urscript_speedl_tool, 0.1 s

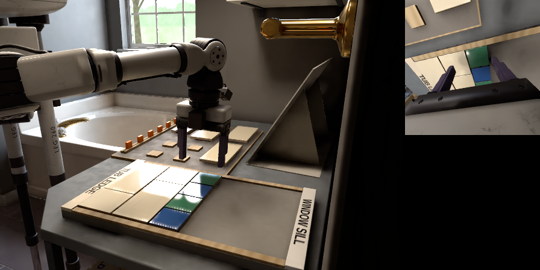R -2 262 662, -4 100 1, 92 4 -39, 84. Base. Camera 339, 0 30 95, 100 0 0

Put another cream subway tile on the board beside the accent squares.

speedl(in_tool([0.244, -0.018, 0.001, -0.05, 0.00, -0.01]), a=5)
rq_move(52)
set_base([0.000, 0.000, 0.00])
